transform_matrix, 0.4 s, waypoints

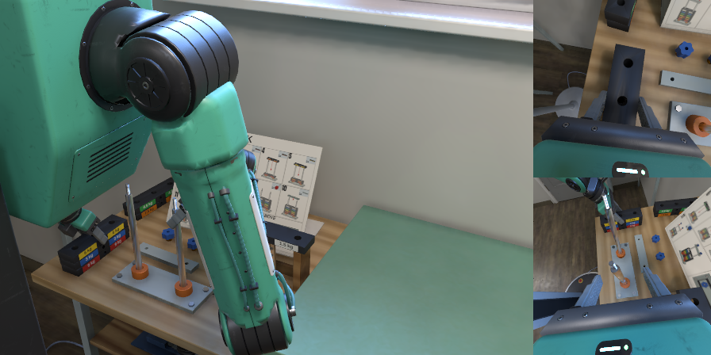R 406 31 239, 2 65 -76, 100 -1 1, 76. L 427 361 59, 49 1 -87, -1 -100 -2, 56. Base. Camera -443 -647 920, 77 42 -48, 48 -88 -1
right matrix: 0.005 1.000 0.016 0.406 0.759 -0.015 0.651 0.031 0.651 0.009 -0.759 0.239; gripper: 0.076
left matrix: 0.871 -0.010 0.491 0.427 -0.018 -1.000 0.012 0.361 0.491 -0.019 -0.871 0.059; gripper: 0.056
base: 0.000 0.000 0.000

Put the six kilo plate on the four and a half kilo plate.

right matrix: 0.005 1.000 0.017 0.405 0.759 -0.015 0.651 0.030 0.651 0.010 -0.759 0.240
left matrix: 0.858 -0.035 0.512 0.442 -0.242 -0.907 0.344 0.375 0.452 -0.419 -0.787 0.099; gripper: 0.046
